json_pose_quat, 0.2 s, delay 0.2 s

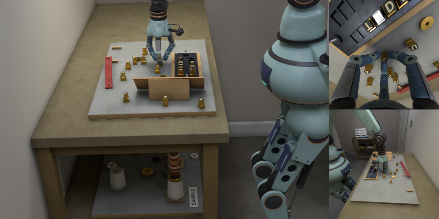R 466 -56 48, 1 0 -100, 90 43 1, 20, tips 0 -18 147, 16 9 147, -16 9 147. Base. Camera 390 1538 722, 4 -87 -49, -100 -2 -4
{"arm": {"position": [0.466, -0.056, 0.048], "rotation": [0.003, 0.534, 0.845, 0.003], "gripper": 0.020, "thumb": [0.000, -0.018, 0.147], "index": [0.016, 0.009, 0.147], "middle": [-0.016, 0.009, 0.147]}, "base": [0.000, 0.000, 0.000]}

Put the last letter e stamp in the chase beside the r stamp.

{"arm": {"position": [0.466, -0.056, 0.049], "rotation": [0.004, 0.534, 0.845, 0.004], "gripper": 0.000, "thumb": [0.000, -0.010, 0.147], "index": [0.011, 0.006, 0.147], "middle": [-0.011, 0.006, 0.147]}}
